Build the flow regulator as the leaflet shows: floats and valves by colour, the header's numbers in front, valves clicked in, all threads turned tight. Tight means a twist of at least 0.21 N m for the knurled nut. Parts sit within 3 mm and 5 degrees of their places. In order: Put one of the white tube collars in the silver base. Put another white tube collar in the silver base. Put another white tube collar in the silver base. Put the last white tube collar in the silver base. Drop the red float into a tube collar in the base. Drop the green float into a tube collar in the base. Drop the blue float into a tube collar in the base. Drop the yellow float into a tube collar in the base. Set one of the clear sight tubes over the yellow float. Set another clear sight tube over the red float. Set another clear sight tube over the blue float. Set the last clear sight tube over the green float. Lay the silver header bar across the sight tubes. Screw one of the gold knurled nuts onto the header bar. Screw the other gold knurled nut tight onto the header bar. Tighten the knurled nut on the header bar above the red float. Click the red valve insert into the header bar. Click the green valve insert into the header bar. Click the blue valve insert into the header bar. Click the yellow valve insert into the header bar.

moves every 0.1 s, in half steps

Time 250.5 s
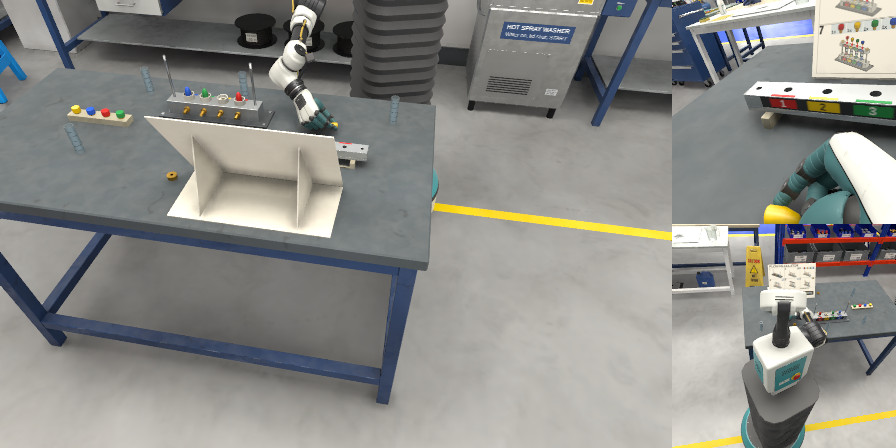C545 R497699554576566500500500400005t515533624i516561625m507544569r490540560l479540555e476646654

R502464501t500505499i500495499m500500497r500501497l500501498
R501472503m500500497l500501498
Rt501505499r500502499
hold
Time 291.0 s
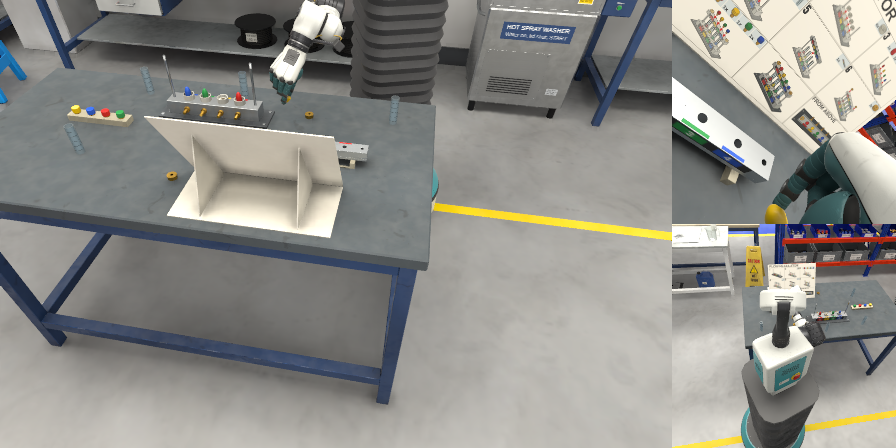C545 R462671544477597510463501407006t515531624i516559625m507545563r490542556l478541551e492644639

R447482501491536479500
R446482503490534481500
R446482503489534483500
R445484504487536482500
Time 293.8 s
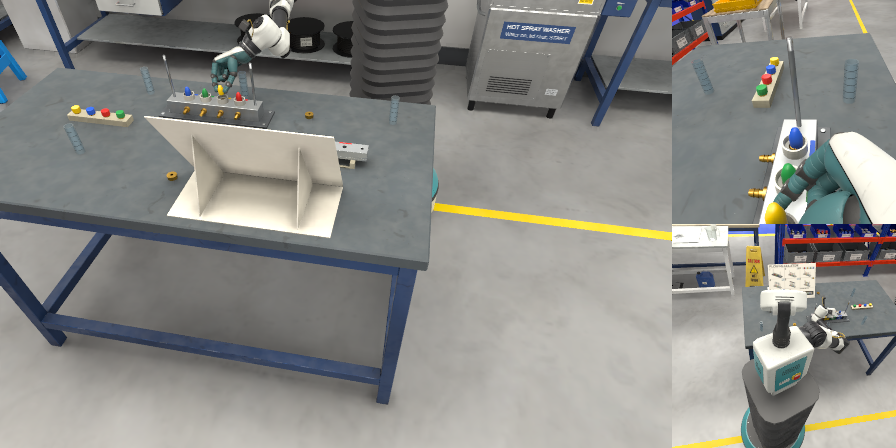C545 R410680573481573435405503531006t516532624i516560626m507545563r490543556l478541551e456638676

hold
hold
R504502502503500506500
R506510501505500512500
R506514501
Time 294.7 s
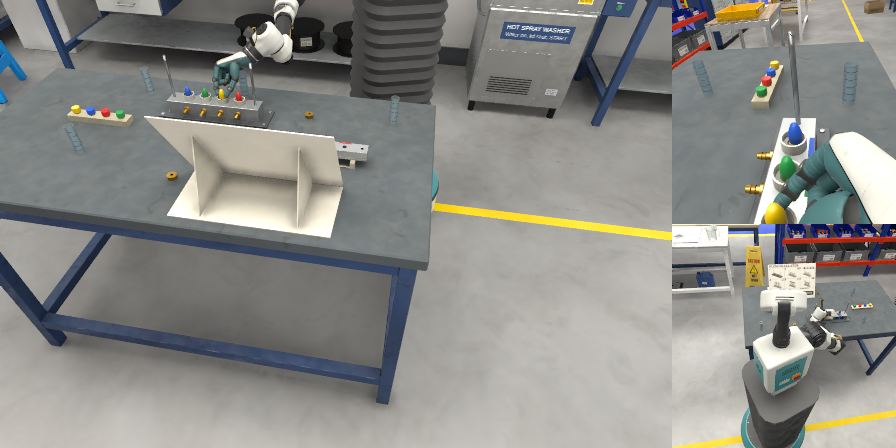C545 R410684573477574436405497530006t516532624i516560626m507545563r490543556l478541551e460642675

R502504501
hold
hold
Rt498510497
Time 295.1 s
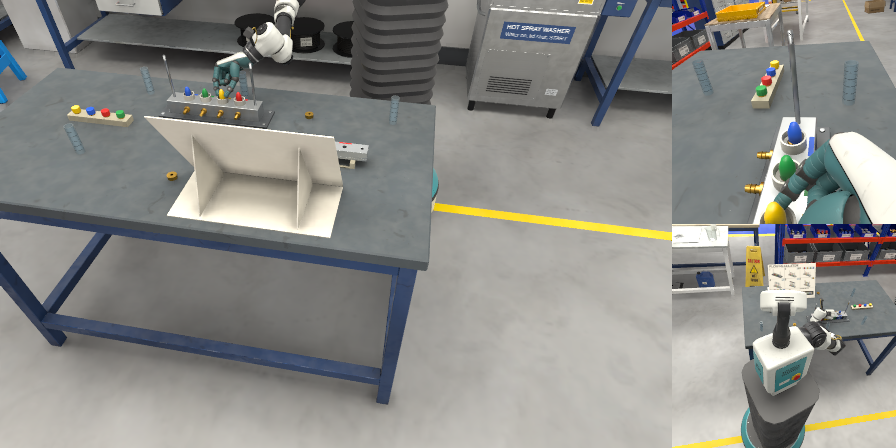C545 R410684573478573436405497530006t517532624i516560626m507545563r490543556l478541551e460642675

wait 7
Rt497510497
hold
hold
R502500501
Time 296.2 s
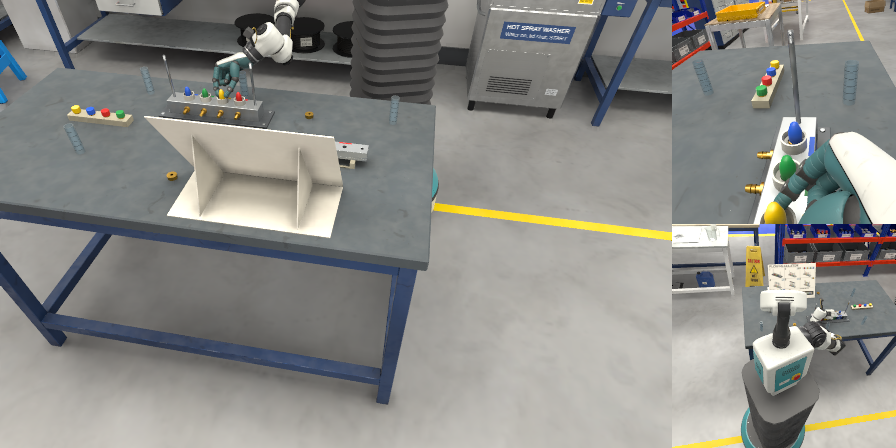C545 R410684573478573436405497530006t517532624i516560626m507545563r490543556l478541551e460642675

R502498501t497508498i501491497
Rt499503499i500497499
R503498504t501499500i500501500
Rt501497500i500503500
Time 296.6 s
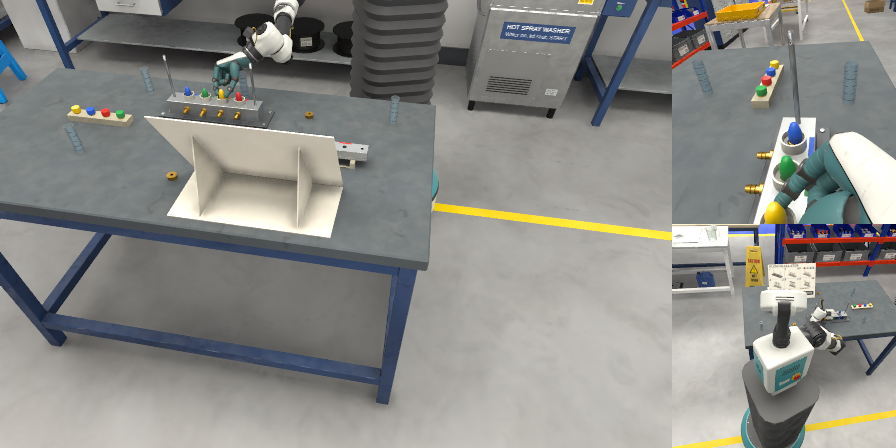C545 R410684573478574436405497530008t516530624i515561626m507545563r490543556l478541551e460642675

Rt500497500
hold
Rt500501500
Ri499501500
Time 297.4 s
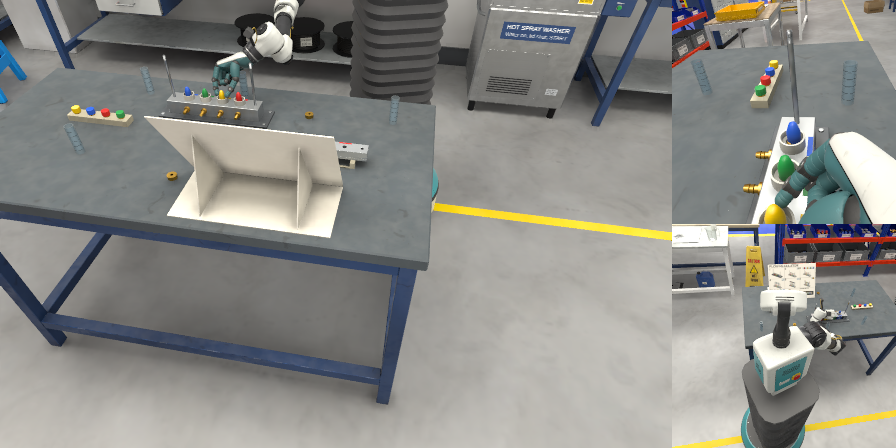C545 R410684573478574436405497531009t517530624i515563625m507545563r490543556l478541551e460642675

hold
Rt500498500i500503500m500500501r500500501l500500501
R503494499t499498500m500500502r500499502l500500502
Ri500502500m500497505r501497504l500499503
Rm500500505r501497504l501498505
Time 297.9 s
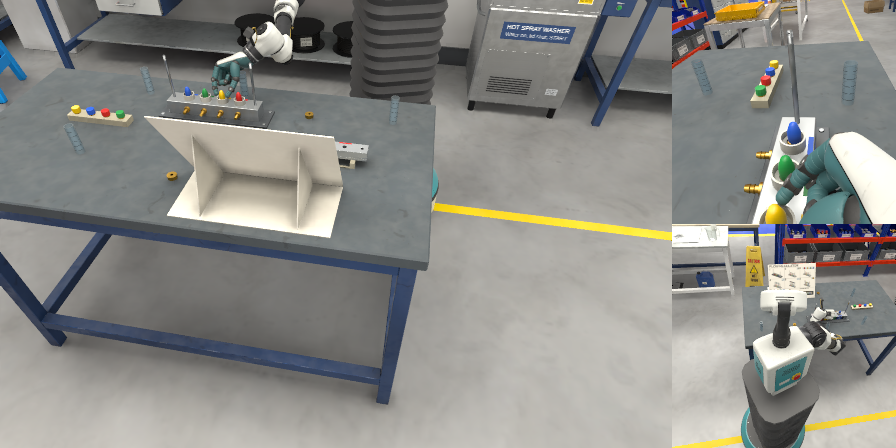C545 R410684573478574436405497531012t516528624i515566625m507543567r490541559l478541553e460642675

R502492501t499499500m500500503r500497504l501499503
R502486501m500500502r500500505
R502474501i500501500m500500502l500500502
R503462499r500501503
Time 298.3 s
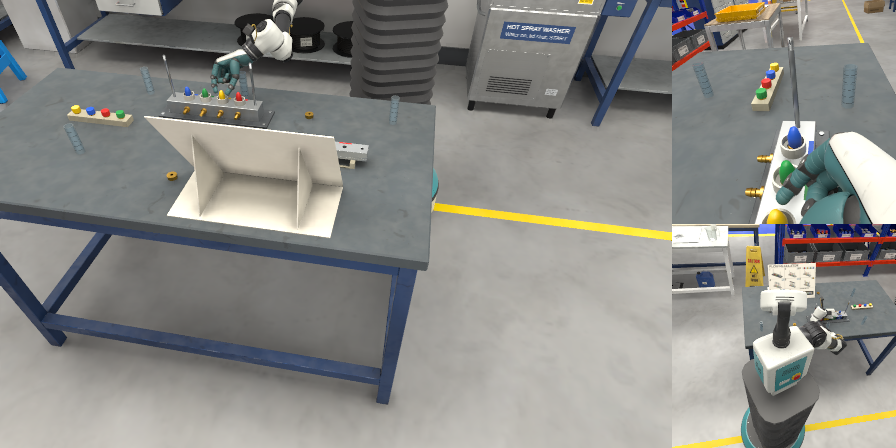C545 R410682573478574436405498530013t515527624i515566626m507543569r490540564l478540556e459641675

R502452501t500498500i500502500m500500502
R503446499m499500502r500500501l500500502
R502452501m499500502
Rm500500502
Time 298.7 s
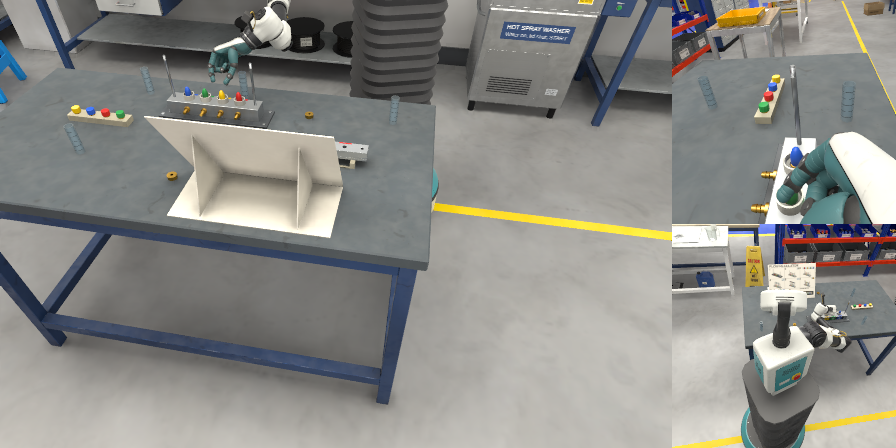C545 R410673573477574436405497531015t515526624i515568626m506544572r490540566l478540559e453636676

R502490501m500500502l501499501
Rm500500502
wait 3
R503496499
R504498497
hold
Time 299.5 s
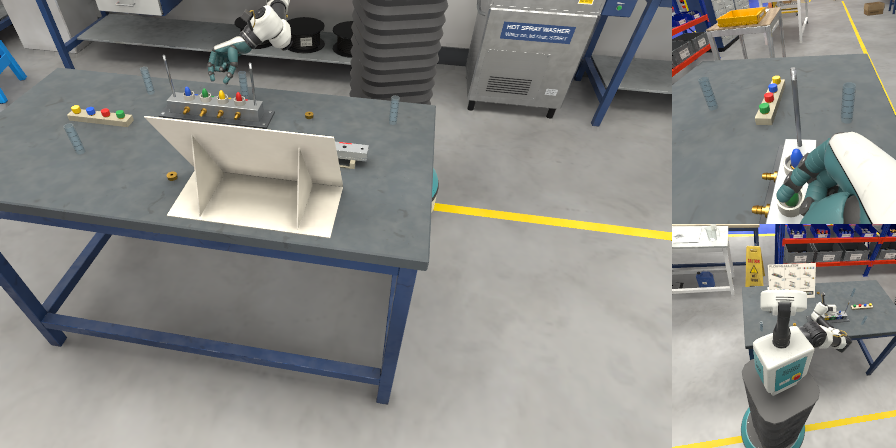C545 R410672573478574436405497530015t515526624i515569626m506543574r490540566l479539560e453635676

hold
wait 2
Rt500496501i500505501m500500505
Rt499485502i500516502m499504522
R502496501t500472501i503528501m498527543
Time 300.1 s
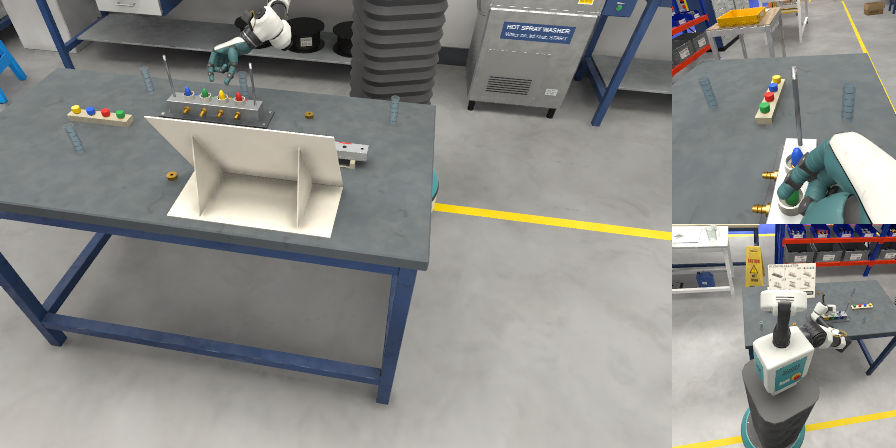C545 R410672573478574436405497530023t515521625i515575627m506543582r490540566l479539560e453635676

Rt500468498i507529498m498551544
Rt501477496i508520496m501556527
Rt500488497m502535507
Rm502518500
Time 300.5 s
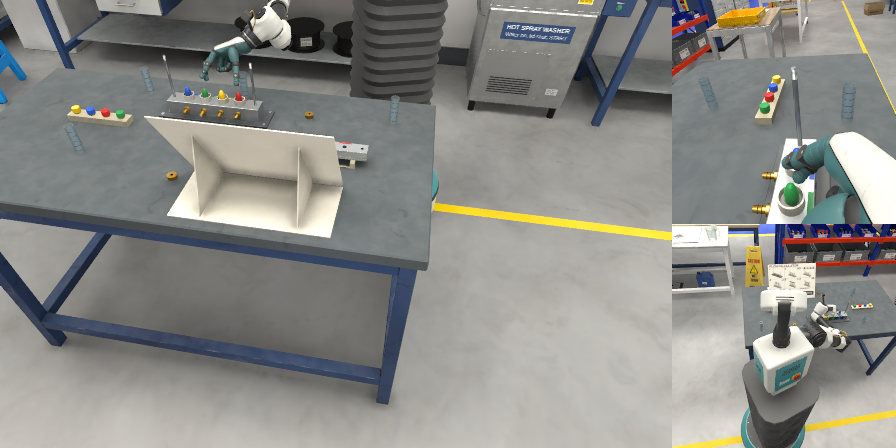C545 R410672573478574436405497530096t515490623i523602626m505600625r490540566l479539560e453635676

hold
hold
Rm500501500
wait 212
R508492514507502499500t500513502i500495500m500492500
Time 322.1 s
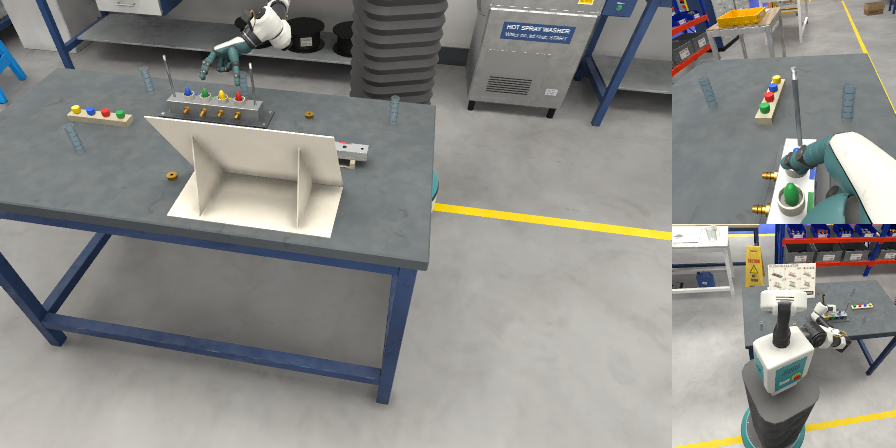C545 R410672573478574436405497531096t515488623i523601626m506606625r490540566l479539560e453635676

R512488527514502496500t500517502i500491500m500488500
R518484537523504492500t500515501m500488500
R521480541529504489500t500510500m500488500
R522476539534504489500t500509500i501494499m500488500
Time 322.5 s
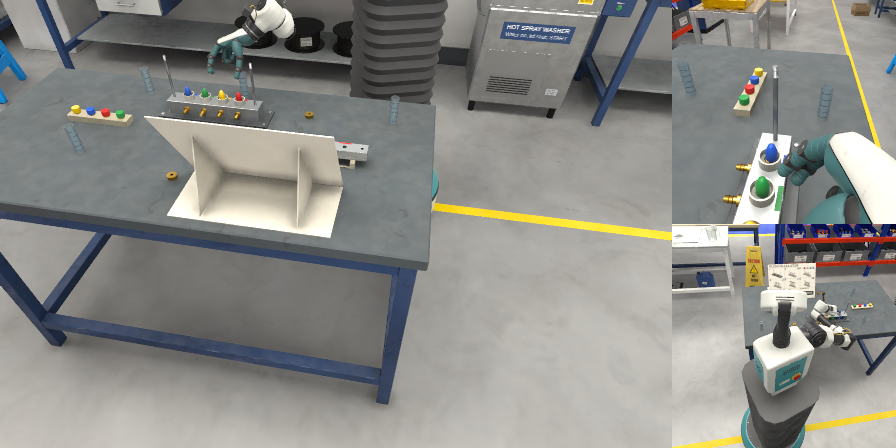C545 R413670581480584449406498533069t515507625i523592626m506590625r490540566l479539560e448630678

R520478534536504488500t500512499i501491499m500488500
R518488533537504486500t500511500i500490500m500488500
R518498535536502483500t500510500i500489500m500488500
R516508538535502485500t500509500i500488500m500488500
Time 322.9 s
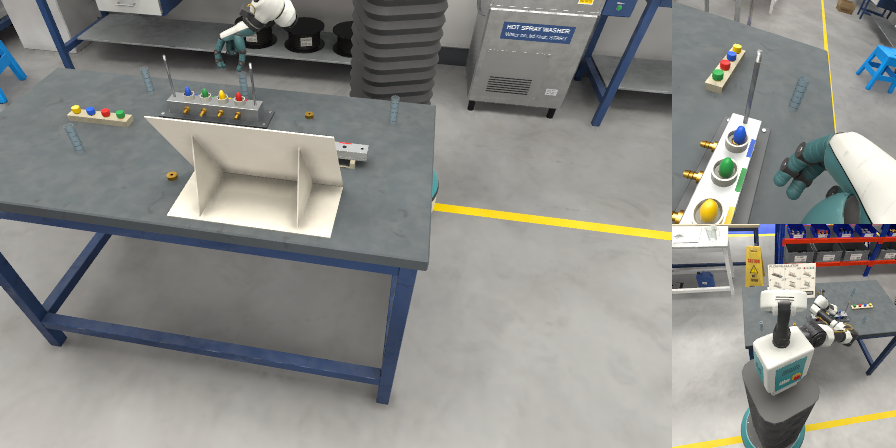C545 R416669587487594468406498534045t515518625i524580626m506577625r490540566l479539560e445625675

R515514543535502485500t500504500i500488500m500495500
R518522546535500485500t500503500i500494500m500495500
R518524546534500487500t500499500i500499500m500499500
R514522537526500489500t500505499i500498499m500496499r500500499l500500499
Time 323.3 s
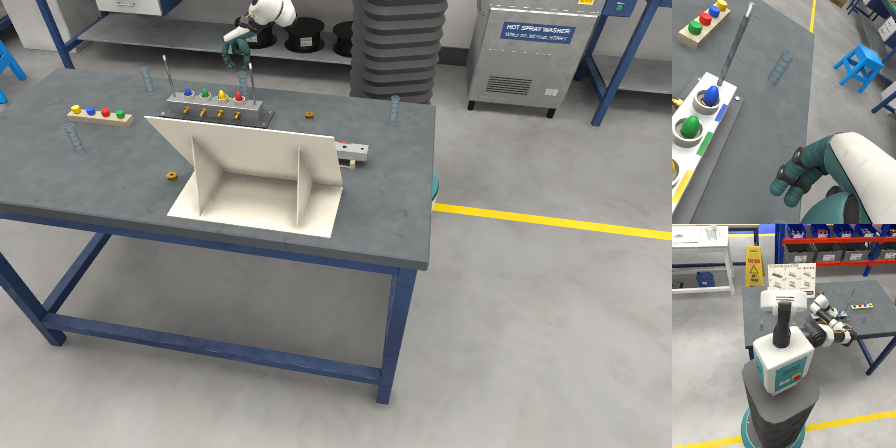C545 R420674598497600494406500534032t515523625i524570626m506569625r490540566l479539560e446626674

R511518526517500493500t500500499i500499500m500499500r499500500l500501500
R506510515511498497500t500504499i500497499m500498499
Rt501507498i499496499m500497499r500501498l500501498
R502496501t501510498i499494499m500495499r500500497
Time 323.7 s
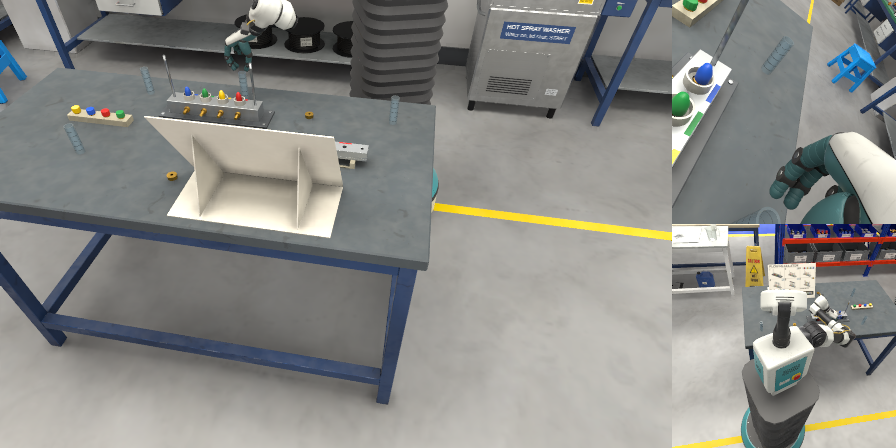C545 R421676601500600500406500533022t516529623i523566624m506566624r490540565l479540558e448628674

Rl501500497
Rt499494502i501503501m500503501r500500502l500500501
R504502502r500500502
R503512504t499493502r500500502
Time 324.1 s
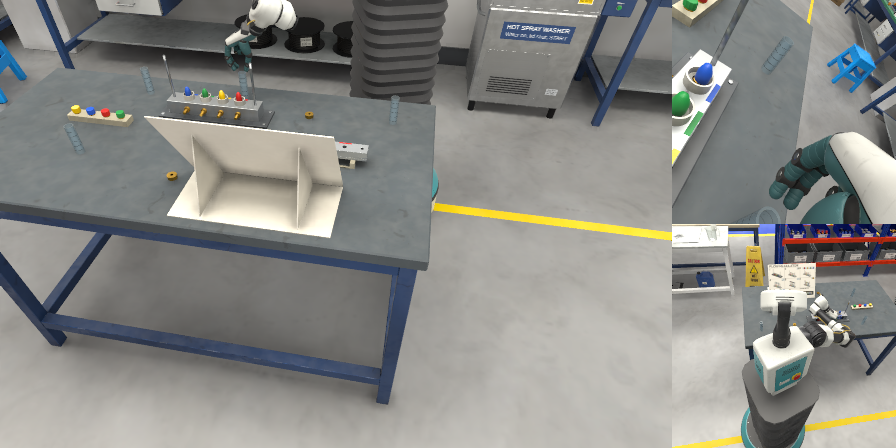C545 R421677601500600500406500533026t515527624i524568625m506567625r490540565l478540558e448628674

R503520504r500500501l500499501
R504524502
R502518501
R503512499
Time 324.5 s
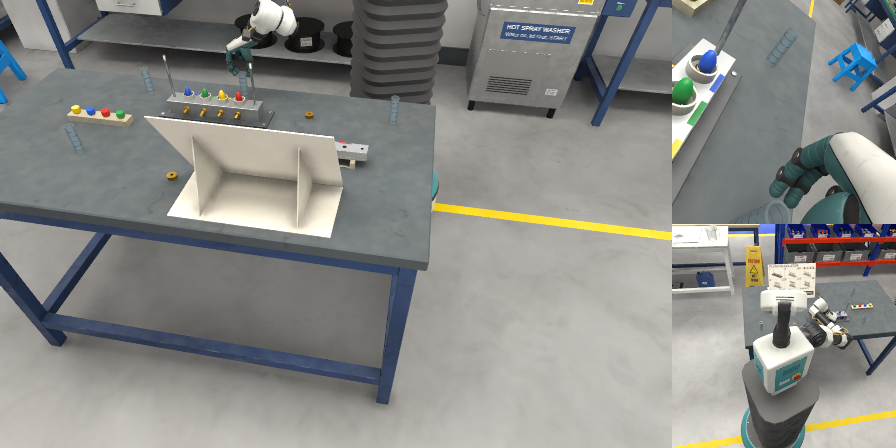C545 R421681601500600501406500533027t515525624i524568625m506568625r490540566l478539559e451632674

R500504500
hold
R502498501
hold
Rt500506500i500495500m500496500
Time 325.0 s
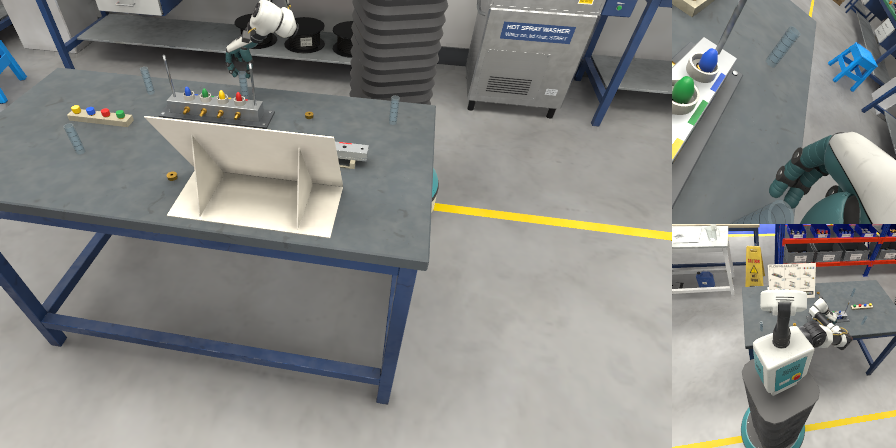C545 R421682601500600500406500533027t515526624i524568625m506568625r490540566l478539559e451632674

hold
Rt500506500i500495500m500496500
Rt501500500i499500500m500495500
Rt501505498i499498499m500498499l501500500
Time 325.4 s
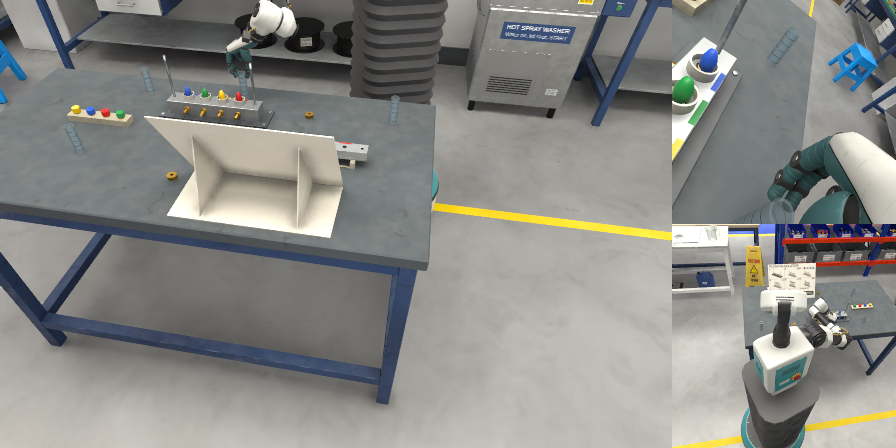C545 R421682601500600500406500533020t515529625i524564626m506564625r490540566l478539559e451633674

Rt501511496i499495498m500497498r500501498l501501498
Rt500514496i499494499m500497498r500500497
Ri499494499m500495498l501500497
R504492500r500500497l501500498
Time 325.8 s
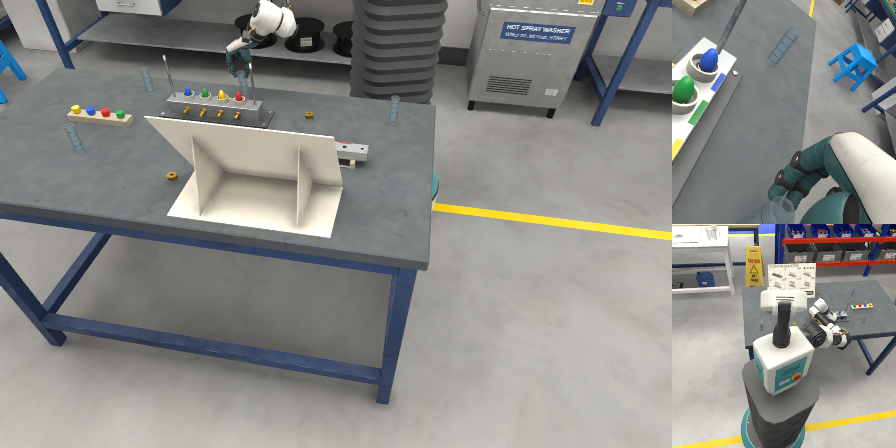C545 R421682601500600500406500533018t515531624i524564626m506564625r490540563l479540557e451633674

R504486500i499493498r500500497l500500498
R502476501m500494498r500500497l500500498
R502464501t501512497r500500497l500500498
R502464501l500501498
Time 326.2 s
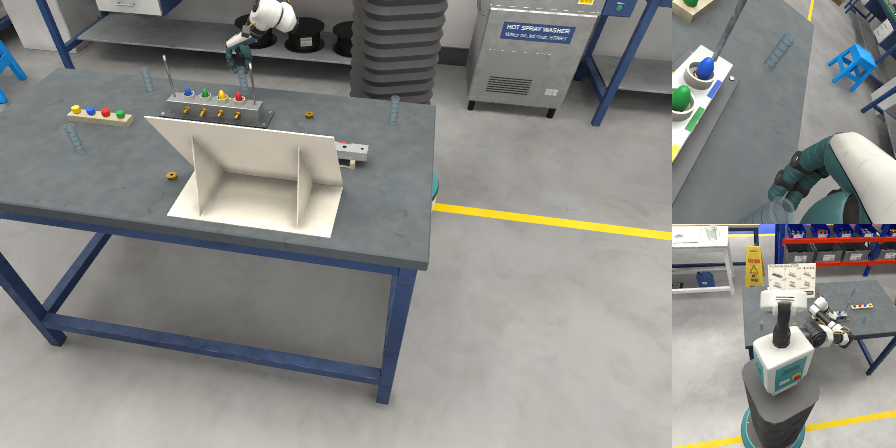C545 R421679601500600500406500533018t515531624i524564625m506564625r490540560l479540554e449629674

R502478501r500501497l500501498
Rt501513496i499493498l500501498
hold
Rr500501499l500501499
R503494499
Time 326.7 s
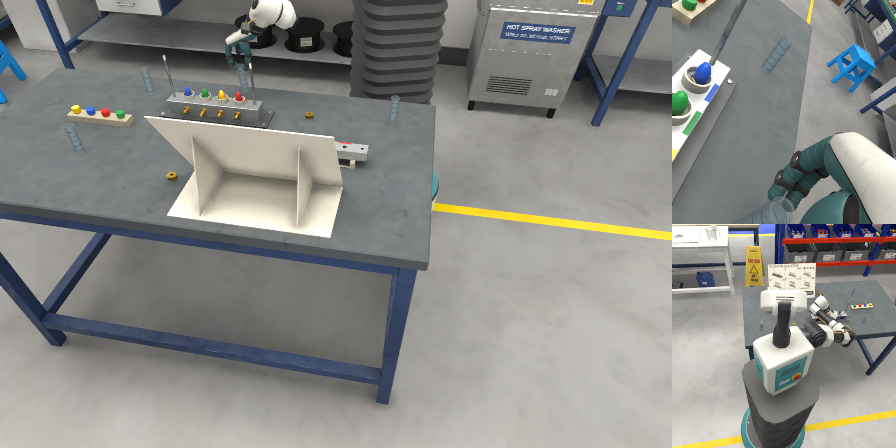C545 R421676601500600500406500533018t515531624i524564625m506564625r490541557l478541552e447627674

R504478493500494500500
R503462481500486500500r499501499l500500499
R502452462499474502500
R499450443499466502500
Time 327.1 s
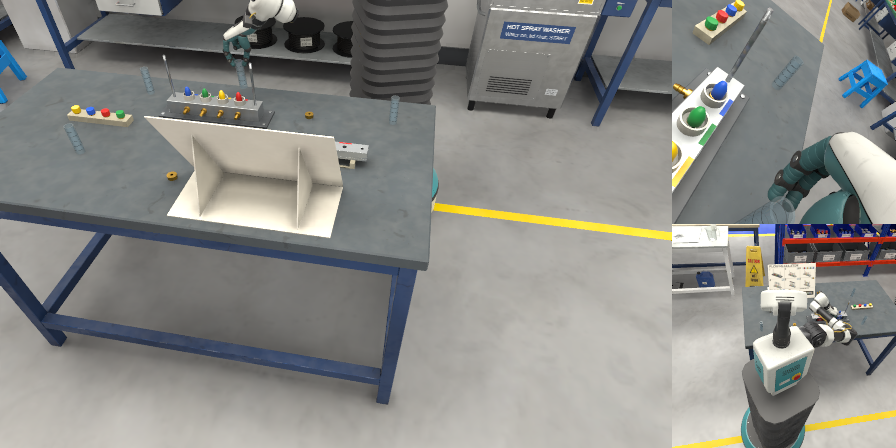C545 R421671597499600500403499525018t515531624i524564625m506564625r490542556l478542551e446625673

R498456433499462502500
R494464431499460502500
R492470436499458502500
R490472442499458502500
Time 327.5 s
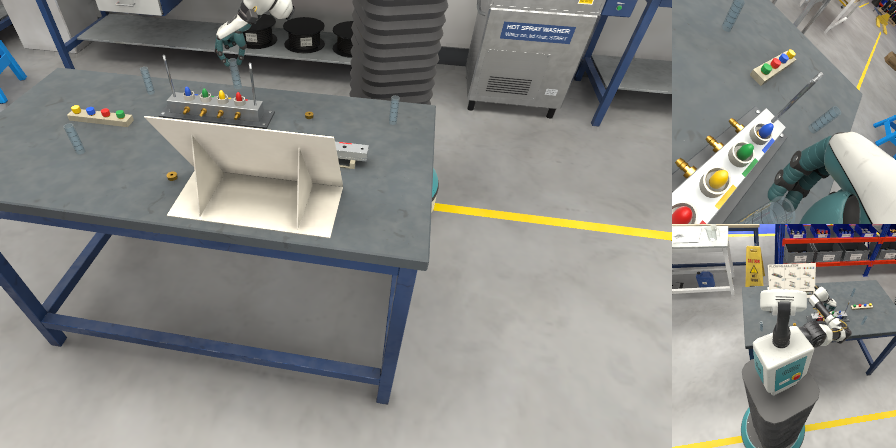C545 R419663583499600500400499494018t515531624i524564625m506564625r490542556l478542551e450628666

R489474446499458502500
R487474449497458501500
R487474452497458501500
R486474454497458501500
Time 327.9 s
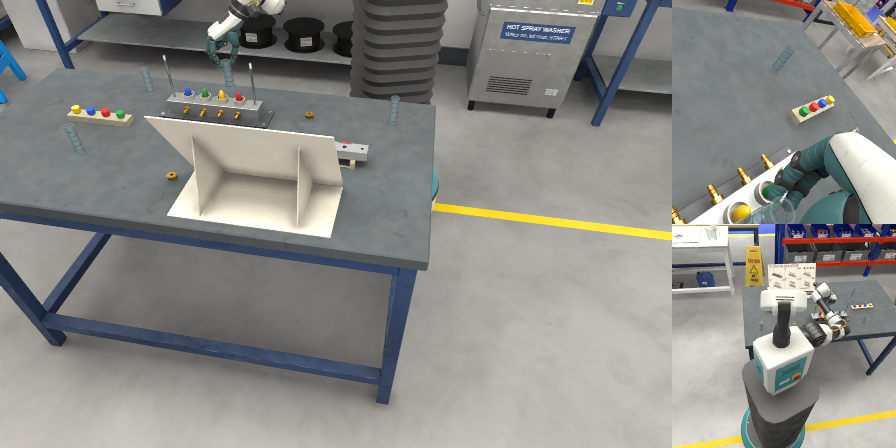C545 R417659574499600499405498470018t515531624i524564625m506564625r490542556l478542551e450626662

R488476455497458501500
R487476457497458501500
R486476458497458501500
R485476460499458502500
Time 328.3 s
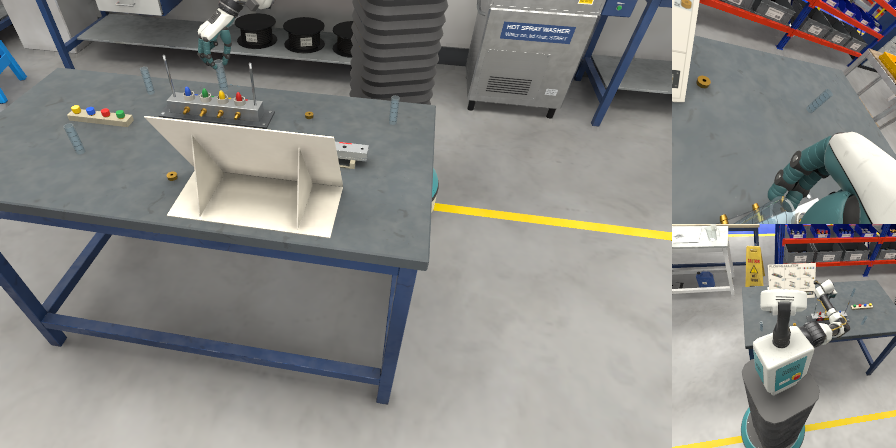C545 R414655565499600498417498444018t515531624i524564625m506564625r490542556l478542551e450623659

R485476460497460501500
R484478462497460501500
R483478464497458501500
R484476466499458502500
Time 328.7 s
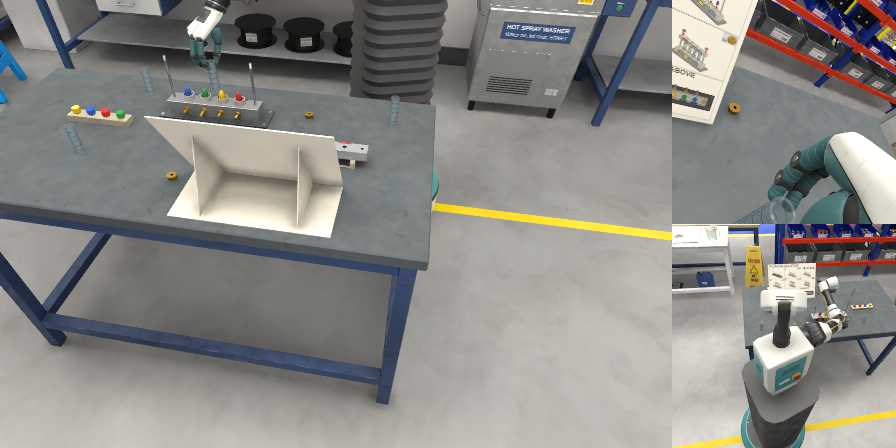C545 R410651557500600497436497423018t515531624i524564625m506564625r490542556l478542551e451620653

R484476466497458501500
R482478470497460501500
R479480475497462501500
R481482485499464502500
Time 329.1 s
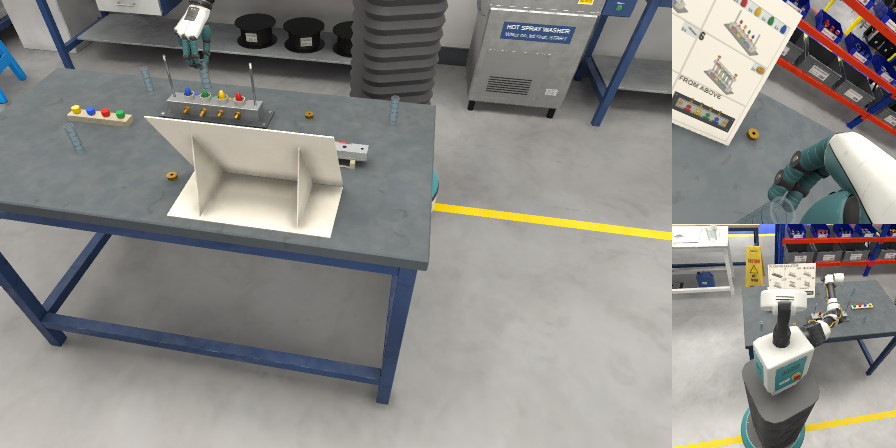C545 R405648550501600496462497407018t515531624i524564625m506564625r490542556l478542551e454615644

R488490505499464502500
R494500524499464502500
R499508540499462502500
R505510546498460499500
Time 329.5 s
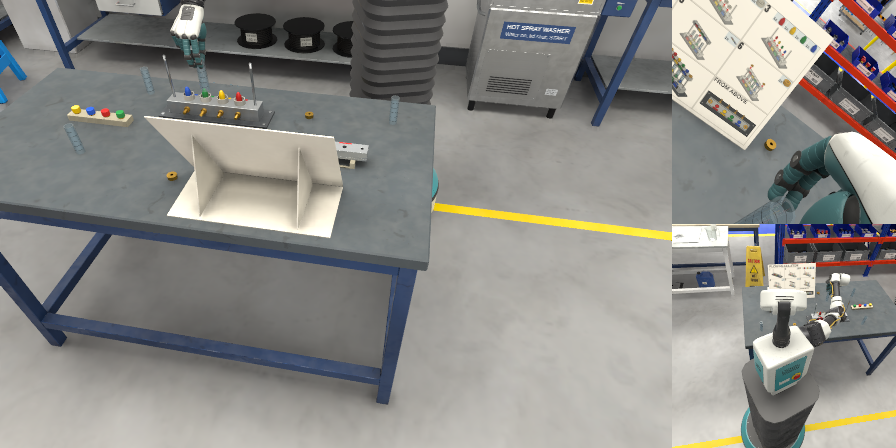C545 R404649553501600496487496401018t515531624i524564625m506564625r490542556l478542551e452611644

R510512549498458499500
R514514549498458499500t502512497r500501500
R516518550500458500500
R516520550501458498500
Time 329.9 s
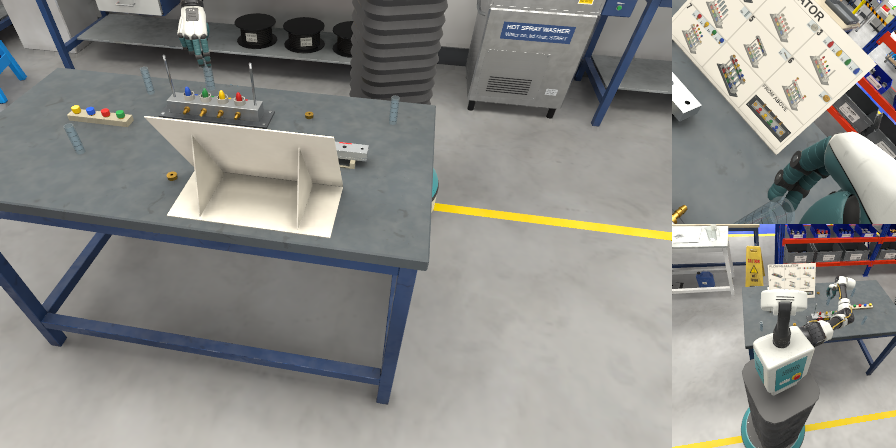C545 R406653562502600496516495401018t515531624i524564625m506564625r490543556l478542551e445609653

R518522551501460498500
R519520549499462497500
R515516543498468499500
R512512532498476499500
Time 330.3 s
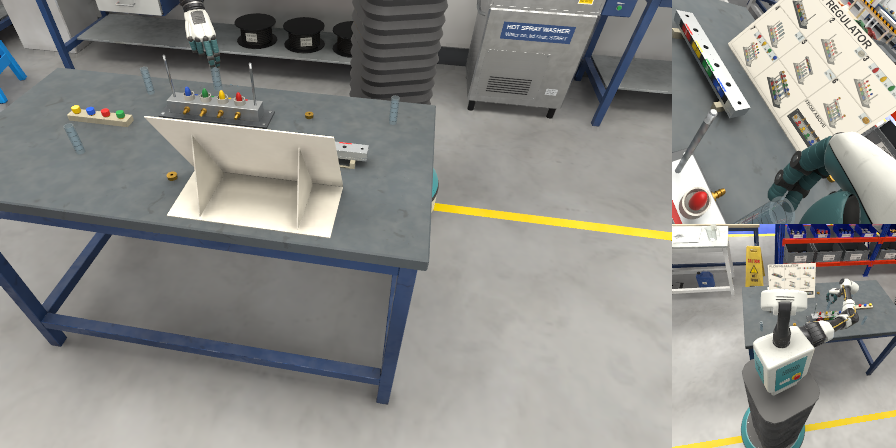C545 R408657570504600496539495408018t515531624i524564625m506564625r490543556l478542551e442606658

R508504518500488500500
R507500508
hold
hold
R504496505500500500500
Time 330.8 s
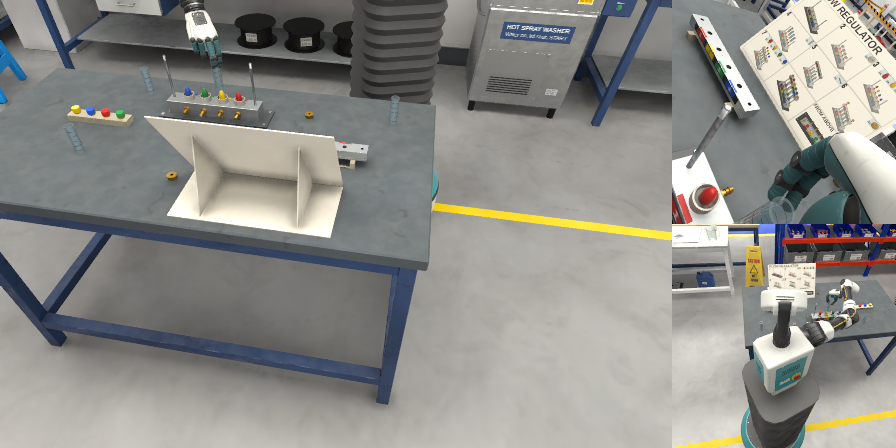C545 R409658571504600496542495410018t515531624i524564625m506564625r490543556l478542551e442606659

hold
R508500507
R510508508
R508516507502500501500
R506522506
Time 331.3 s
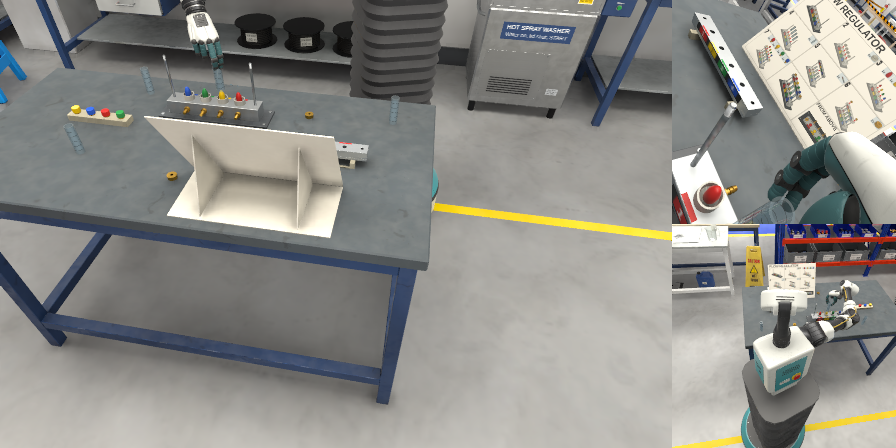C545 R409660572504600497542495410018t515531624i524564625m506564625r490543556l478542551e441606659

R505526503
R504526502
R505522503
R504514505
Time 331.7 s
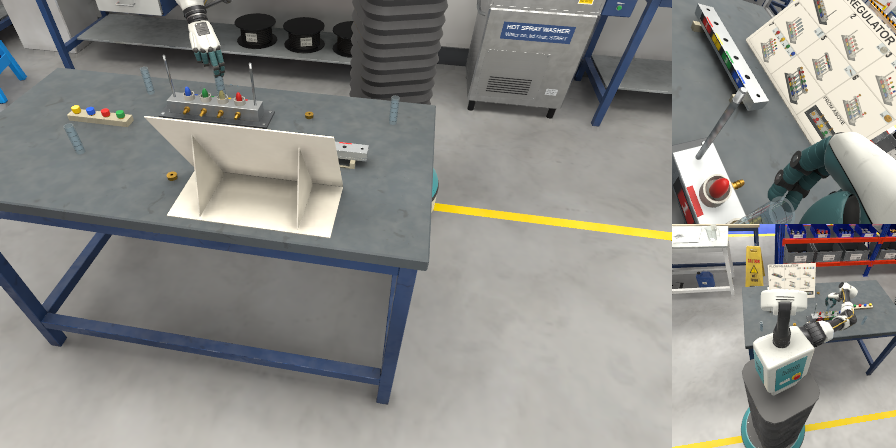C545 R409666572504600497542495410018t515531624i524564625m506564625r490543556l478542551e444609657

R504508505
R505504503
hold
hold
